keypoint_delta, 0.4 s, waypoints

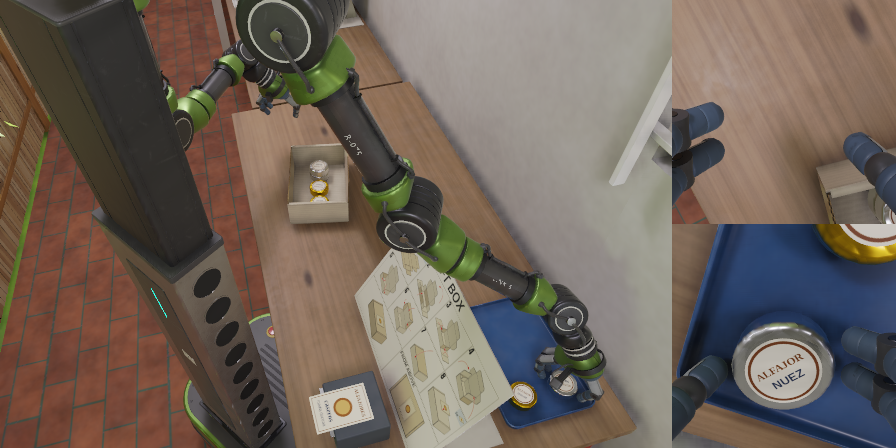R 439 1027 455, 4 100 3, -70 0 71, 66, tips 0 -42 146, 12 41 147, -12 41 147. L -202 888 1269, 6 93 35, 95 6 -31, 69, tips 0 44 145, 12 -43 147, -12 -42 147. Base. Camera 1052, -3 74 67, 100 4 0

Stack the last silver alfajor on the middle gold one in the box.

R500500500493500507507500492t500508500i500495500m500495500 L500500500505500499496500502t500500500i500499500m500499500 B500500500
